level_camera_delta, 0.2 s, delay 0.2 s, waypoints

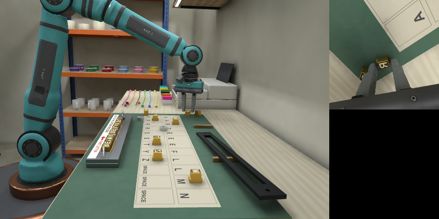R 108 223 1006, 0 100 -1, -94 0 34, 28. Camera 263, 1 22 98, 100 -3 0

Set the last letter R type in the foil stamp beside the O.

R499505500500500500499
